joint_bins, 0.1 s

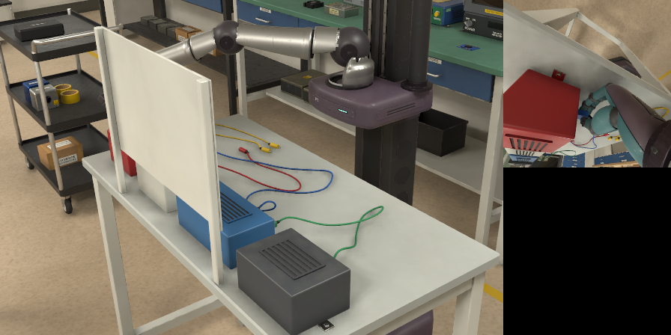R joints 43 85 -3 24 31 104 58, 567 -285 45, 10 98 -19, -22 -16 -96, 5, tips 13 36 124, 25 56 126, 8 58 125, -10 43 56, -22 42 51. Torso joints 727. Base. Camera 1285 1390 825, -48 -76 -45, -83 55 -5

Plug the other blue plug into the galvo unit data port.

128 132 128 121 128 131 131 0 128 128 128 128 128 128 128 128 128 128 128 128 128 128 128 128 128 128 128
